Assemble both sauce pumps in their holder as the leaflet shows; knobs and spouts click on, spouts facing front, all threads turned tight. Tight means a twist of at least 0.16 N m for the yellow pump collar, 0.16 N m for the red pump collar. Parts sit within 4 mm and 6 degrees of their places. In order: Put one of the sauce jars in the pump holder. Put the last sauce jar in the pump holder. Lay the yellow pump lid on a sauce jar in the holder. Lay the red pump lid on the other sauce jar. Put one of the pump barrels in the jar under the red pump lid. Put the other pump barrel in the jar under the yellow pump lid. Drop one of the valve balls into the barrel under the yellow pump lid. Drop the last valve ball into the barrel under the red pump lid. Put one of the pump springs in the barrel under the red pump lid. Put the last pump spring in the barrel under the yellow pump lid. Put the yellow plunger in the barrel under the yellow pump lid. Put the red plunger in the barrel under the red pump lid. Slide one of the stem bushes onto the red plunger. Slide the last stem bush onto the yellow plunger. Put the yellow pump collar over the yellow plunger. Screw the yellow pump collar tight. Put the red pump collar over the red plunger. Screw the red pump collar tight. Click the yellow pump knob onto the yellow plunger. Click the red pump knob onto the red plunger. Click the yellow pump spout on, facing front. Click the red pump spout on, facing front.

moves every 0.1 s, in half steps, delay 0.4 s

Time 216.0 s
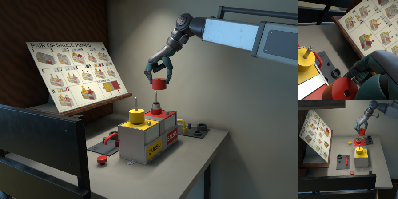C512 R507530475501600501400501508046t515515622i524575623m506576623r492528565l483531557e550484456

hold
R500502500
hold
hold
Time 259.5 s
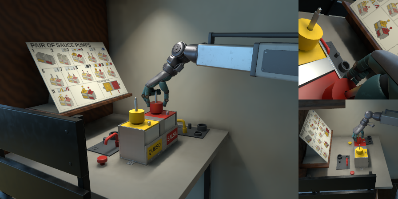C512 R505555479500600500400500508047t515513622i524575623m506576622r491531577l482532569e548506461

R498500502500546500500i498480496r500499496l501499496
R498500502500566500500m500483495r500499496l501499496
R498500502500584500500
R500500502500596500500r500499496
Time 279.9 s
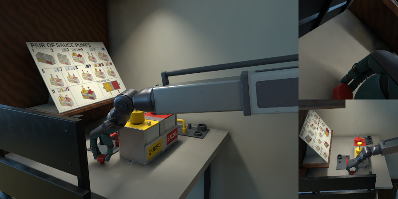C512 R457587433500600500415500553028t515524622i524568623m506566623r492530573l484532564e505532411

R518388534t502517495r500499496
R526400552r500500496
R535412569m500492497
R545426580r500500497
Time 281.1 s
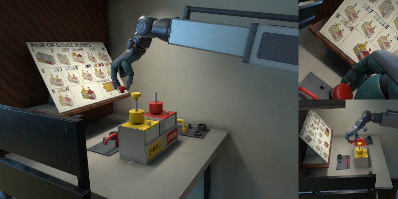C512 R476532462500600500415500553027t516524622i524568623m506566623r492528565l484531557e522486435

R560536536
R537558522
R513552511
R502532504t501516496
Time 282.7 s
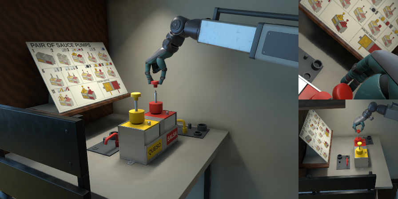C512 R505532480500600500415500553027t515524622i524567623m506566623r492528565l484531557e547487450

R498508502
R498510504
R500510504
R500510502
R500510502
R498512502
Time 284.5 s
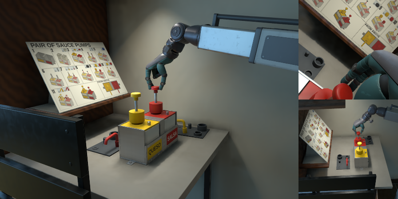C512 R505538481500600500415500553027t515524622i524567623m506566623r492528565l484531557e547492450

Rt500502500i500499500m500499500r500500499l500501500
R500500500500502500500t500499500i500501500m500501500r500500499l500500499
Rr499500500l500500501
R498500500500502500500t500499500i500501500m500501500r500500501l500500501
R498498500i500501500m500501500r500500501
R500482500t500496500i500504500m500504500r500500499
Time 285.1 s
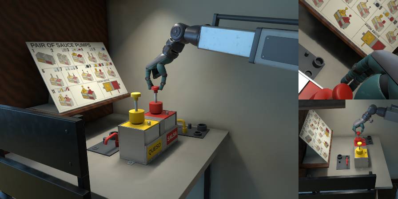C512 R505538481500600500415500553029t515523622i524568623m506566623r492528565l484531556e547492450

R504470498500498500500t500494500i500508500m500510500r500500503l500500506
R518478478500496500500t500496500r500501506l500500505
R528492463l499501509
R523506469i499501500l500500504
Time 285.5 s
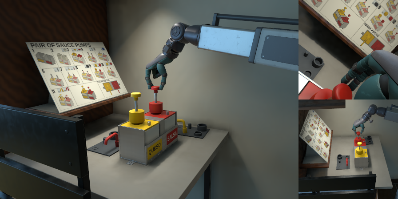C512 R505537480500600500416500555032t515522622i524569623m506568623r492528566l483531557e547491450

R509516489500500500500r499501503l500500505
R500518500r499501503l500500505
R500518502r499501503
R498522500t500501500r500501503
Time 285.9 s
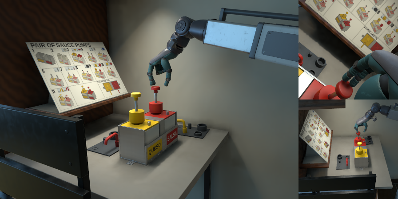C512 R510534474500600500415500553045t515517622i524577623m506577623r492529572l482531564e552488444

R498526502r500501502l500501502
R498524502
Rm500502502
Rl500501501
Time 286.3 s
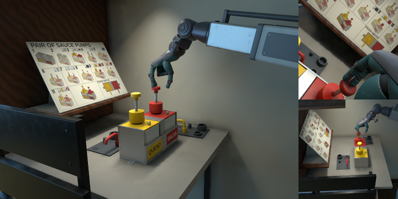C512 R510535474499600501415498553044t515517622i523577623m506576622r491530577l482531569e552490444

Rm500502503
R500520502t500502499i500498500m500501502
R500508502t500506500i500495500m500498502
R500488502t500505500i500495500m500494501
R500454504496502496500t500504500i500494500m500497501
R503422506498508496500t500504500i500495500m500495500
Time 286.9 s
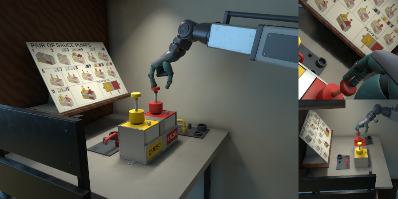C512 R510535474498600502415497553044t515518622i523577623m506576622r491531578l482532570e553491443

R514428515501530492500t500500499i500499500m500499500
R525458528504552485500t501513497i500494499m500493498r500500498l501500499
R532512537504566481500t500501500i500499500m500499500r500500499l501500501
R532560541502574480500t500503500i500497500m500498500l501500501
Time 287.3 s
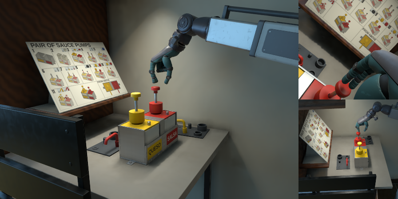C512 R510529475499600500416499554033t515523622i523571623m506572623r491531578l482532570e552486444

R535590543500576478500t501513496i499492499m500492498r500499497l501500498
R535600543498576478500t500501500i500499500m500499500r499500500l500500501
R537604544496576478500t499495501i501503500m500502501r500500501
R537604544492576479500r500500501
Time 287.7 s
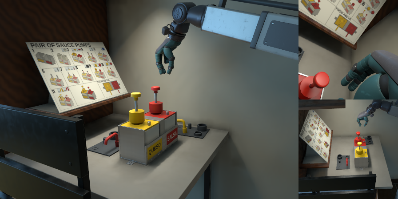C512 R517525481511599500445506583023t516529621i523567623m506568622r491531578l482532570e548478442

R539604546488576481500
R539602546486576483500i500501500
R539600542484572486500
R534590537485562490500
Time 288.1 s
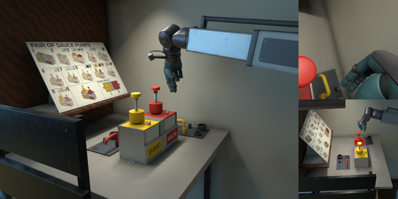C512 R526546489523596486500514599021t515530621i524566623m506567623r491531578l482532570e537493449

R523568524489540493500
R509544511496518496500
R502522504
hold
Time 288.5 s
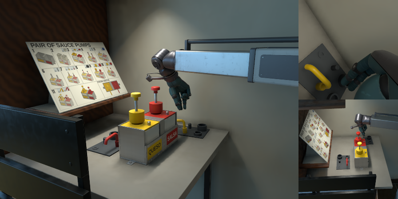C512 R534567497519591463554521581026t515527622i524568623m506568623r491531578l482532571e529511469

R500500500500500500500
hold
R498504500
R496522500497500494500
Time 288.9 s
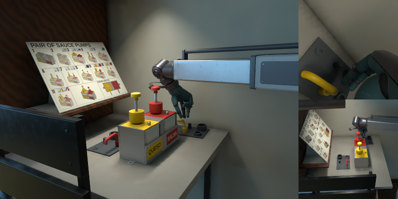C512 R537575500516589458565523573026t515527622i524568623m506568623r491531578l482532571e529521479

R496542500495500490500
R496550502
R498548500
R500528500500500498500
hold
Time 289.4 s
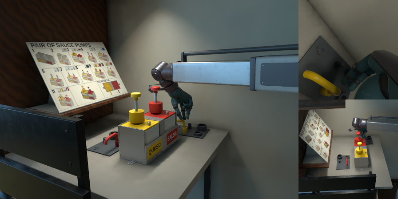C512 R536580500519588456566522572026t515527622i524568623m506568623r491531578l482532571e527526480

R500500500
R500500500
Rt500501500m500498500
Rt500504500i500497500m500495500
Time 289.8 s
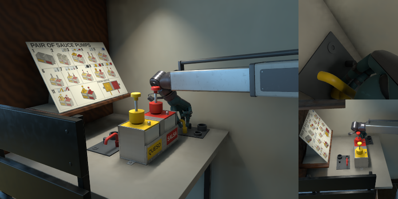C512 R536586500520587456566521572026t515527622i524568623m506568623r491531578l482532571e526532480

Rm500495500
Rt500504500i500497500m500495500
Rt500504500i500496500m500495500
Rm500495500
Rt500503501i500496500m500495500
Rt500503500i500496499m500495500
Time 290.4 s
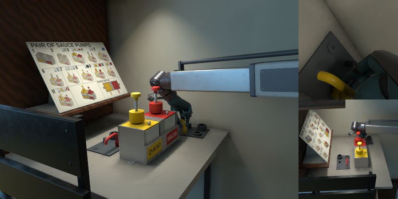C512 R536586500520587456566521572020t515530622i524566623m506564623r491531578l482532571e526532480

Rt500504500i500495499m500499500
Rt500499499
Rt500499500i499500500
Ri500498500
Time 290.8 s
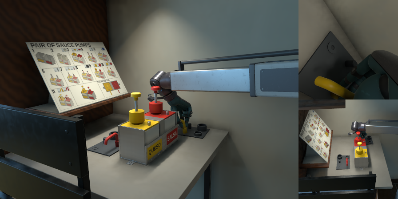C512 R536586500520587456566521572011t515534622i524561623m506558623r491531578l482532571e526532480

Ri500496499
hold
Rt500502499i500499500m500498499
Rt500508498i499499500m500496498r500500498l501500499
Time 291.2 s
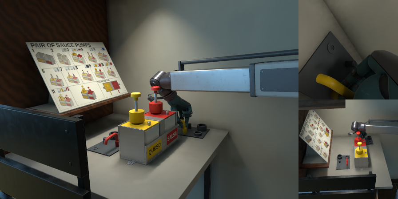C512 R536586500520587456566521572009t515533622i524557622m506558624r491531578l482532571e526532480

Rt501512496i499497499m500493497r500499496l501500497
Rt501514495i499495498m500492496l502499496
R500498500t501512496m499491496r500499496l502499496
R498486500t500511496m499490496r500499496l502500496
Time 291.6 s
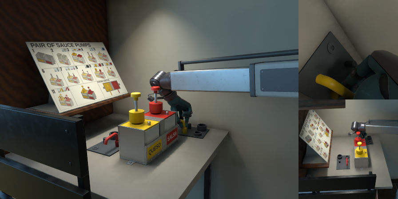C512 R536586500520587456566521572007t515534622i524554621m506558623r491531578l482532571e526532480

R498472500r500499496l501500496
R500456500m500489495r500499496l501499496
R500440500r500499496l501499496
R500414500t499510497r500499496l501500496
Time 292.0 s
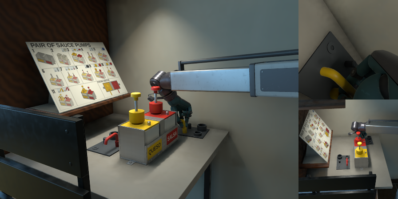C512 R537586500520587456566521572001t517538621i523551620m506558623r492530574l483531566e526531480

R498392496500494500500t498510496r500499496
R492382481500478500500i500499500r500499496
R486388463500460502500r500500496l500501499
R480416446500440502500
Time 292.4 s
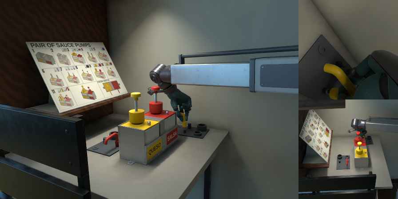C512 R536575500520587456566521572001t517538621i523550619m507558624r492529570l484530560e526519480

R475448434500424502500
R474476428500416502500r500500497
R474492428500416502500
R474500428498416502500
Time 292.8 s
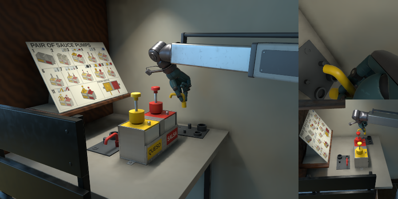C512 R535553496526588460554521582001t517538621i523550620m507558624r492528567l484531558e527502473

R472500431498416502500
R471500433498418502500
R471502435498418502500
R469502439496418502500
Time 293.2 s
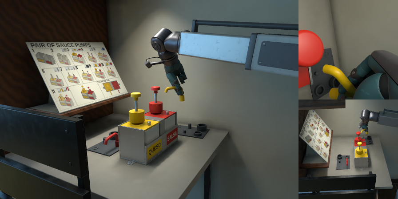C512 R530545482543589482497521598001t517538621i523550620m507558624r492528565l483531557e531496447

R466502441496416502500
R464502445496416500500t497509496i500501500m498488494
R462502448494416501500
R459502452494418501500
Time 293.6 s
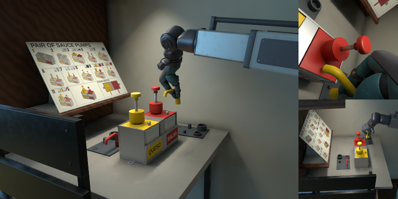C512 R523545466544589513433522571001t517538621i523550620m507558624r492528565l483531557e542496425

R457502456496418500500
R455502458496416498500t498509497i499498500m500489495
R455502458494416499500
R458502462494420499500
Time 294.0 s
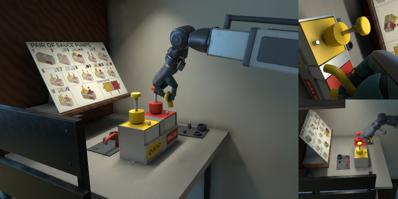C512 R515545455528590534404523517001t516538621i523551620m506557623r492528565l483531557e547496421

R462504466496426498500
R474516479496450498500
R485526490496474498500
R494520497496490498500
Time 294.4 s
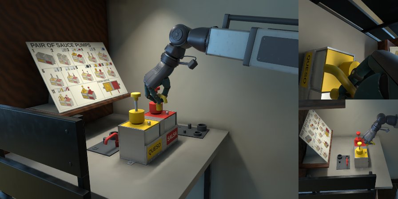C512 R505545446504590543413524457001t516537621i522550620m506557623r492528565l483531557e544495424

R496506500498496500500
hold
hold
R500504502496492502500t497509497
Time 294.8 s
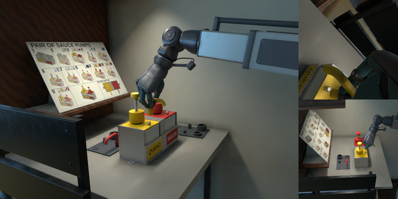C512 R499548441491591541431524432001t516537621i522550620m506557623r492528565l483531557e540498426

R500506502494484505500
R502508502494480505500
R502508502494480505500
R500504502496488502500
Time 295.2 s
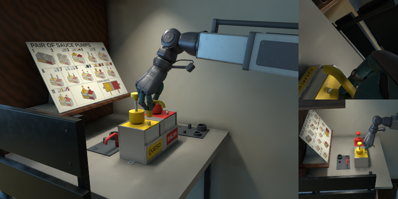C512 R499549441489591540433523430001t516537621i522550620m506557623r492528565l483531557e540499428

hold
hold
R498500500
R498502500500502500500
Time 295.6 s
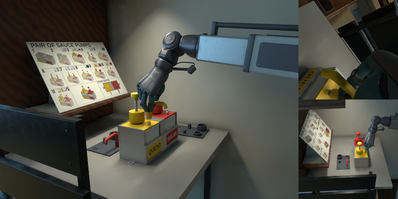C512 R499550441481592535442518421001t515537622i522549619m506557623r492528565l483531557e541500431

R498504500500504500500
R498504500500506500500
R498504500500508500500
R500504500500508500500
R500504500500506500500
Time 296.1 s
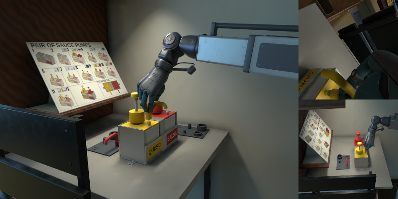C512 R499551441481592534442518420001t515537622i522549619m506557623r492528565l483531557e541501431

R498506500500506500500
R498510500
R498510500500502500500
R498510502
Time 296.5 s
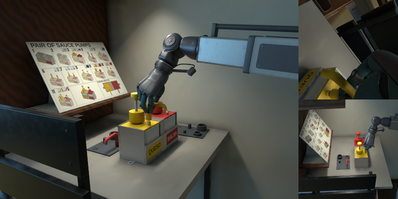C512 R499552441483592535438518424001t515537622i522549619m506557623r492528565l483531557e541502430

R500512502
R500512500m499488494
R500512500
R498510500
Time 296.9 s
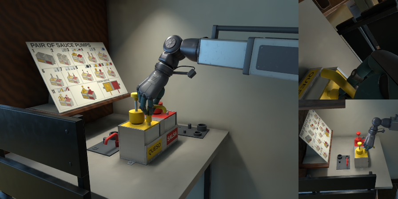C512 R499553441484592536436518425001t515537622i522549619m506557623r492528565l483531557e541503429

R498508502
hold
R498500500
hold
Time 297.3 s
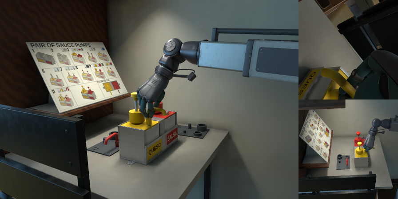C512 R499556441484592536436518425001t515537622i522549619m505557623r492528565l483531557e541505429

hold
hold
hold
hold
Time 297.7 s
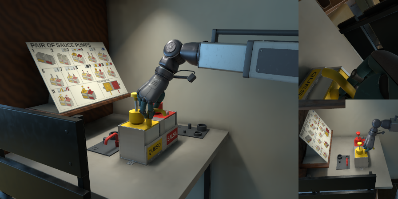C512 R499556441484592536436518425001t515537622i522549619m505557623r492528565l483531557e541505429

R500502502498498502500
R502504504496496502500
R500508504498496502500
R498512502
R500516502m501490496
R500516502
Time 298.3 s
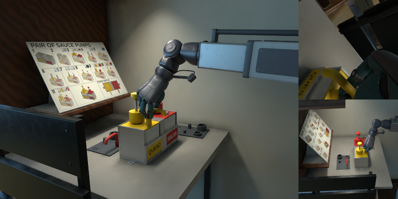C512 R499556441483592535436517425001t514537622i522549619m505557623r492528565l483531557e542506430

R500516504
hold
R499514506
hold
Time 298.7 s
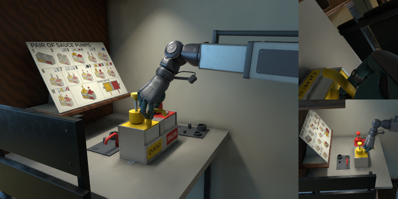C512 R499557440481592535437516424001t514536622i522549619m506556623r492528565l483531557e542507430

Rt500512496
hold
hold
hold
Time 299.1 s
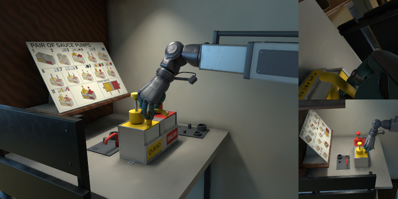C512 R499557440481592534437515424001t514535622i522548619m507557623r492528565l483531557e542507430

hold
hold
Rt501512496i501502501m498490495
hold
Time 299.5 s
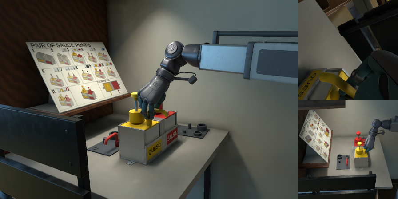C512 R499557440481592534437515424001t514535622i522548619m507556623r492528565l483531557e542507430

hold
hold
hold
hold
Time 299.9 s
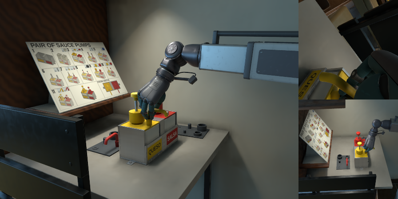C512 R499557440481592534437515424001t514535622i522548619m507556623r492528565l483531557e542507430

hold
hold
R499514506500502498500
R498514504500506498500
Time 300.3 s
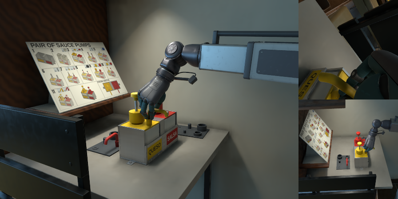C512 R499557440481592534437516424001t514535622i522548619m505556622r492528565l483531557e542507430

R498512504500506498500t502512496i500502501
R498512504500506500500
R498510504500506500500
R498510504500506498500
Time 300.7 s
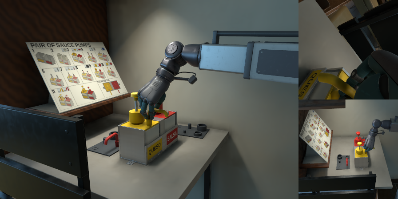C512 R499558440482592535436516425001t514535622i522548619m505556622r492528565l483531557e542507430

R498510504500506498500i500499500m501492497
R498512502500506498500
R500512502500506498500
R500512504
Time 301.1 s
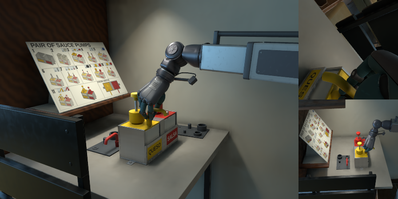C512 R499558440483592536433516427002t514535622i522549619m505555622r492528565l483531557e542507429

hold
hold
hold
hold
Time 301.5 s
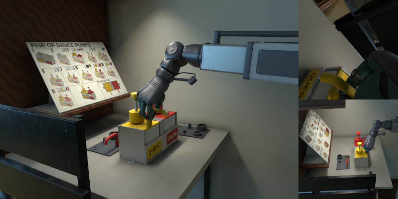C512 R499558440485592536430516430002t515535622i522549619m506556622r492528565l483531557e542507428

hold
hold
R500512502498502500500
R498514502498504500500
